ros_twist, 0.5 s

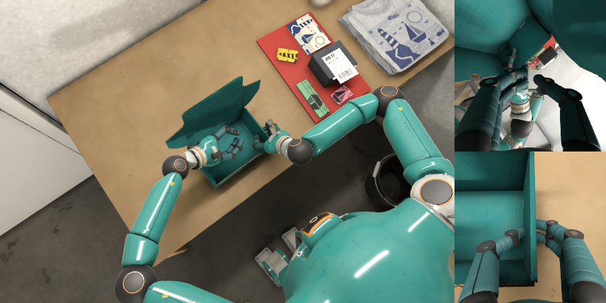R 484 -98 40, 59 1 -81, 1 -100 -1, 11, tips 0 -15 144, 12 13 145, -12 12 144. L 504 -4 143, -3 -87 -48, 68 -37 63, 9, tips 0 14 145, 12 -12 147, -12 -12 147. Base. Camera 289 199 1112, 20 -15 -97, -61 -79 0

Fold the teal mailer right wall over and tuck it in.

right_twist: {linear: {x: 0.000, y: 0.000, z: 0.000}, angular: {x: 0.00, y: 0.00, z: 0.00}}
right_gripper: {position: 0.000}
right_thumb: {thumb_x: 0.000, thumb_y: 0.000, thumb_z: 0.000}
right_index: {index_x: 0.000, index_y: 0.000, index_z: 0.000}
right_middle: {middle_x: 0.000, middle_y: 0.000, middle_z: 0.000}
left_twist: {linear: {x: 0.024, y: -0.145, z: -0.027}, angular: {x: -0.20, y: 0.52, z: 0.30}}
left_gripper: {position: 0.010}
left_thumb: {thumb_x: 0.000, thumb_y: 0.000, thumb_z: 0.000}
left_index: {index_x: 0.000, index_y: 0.000, index_z: 0.000}
left_middle: {middle_x: 0.000, middle_y: 0.000, middle_z: 0.000}
cmd_vel: {linear: {x: 0.000, y: 0.000}, angular: {z: 0.000}}
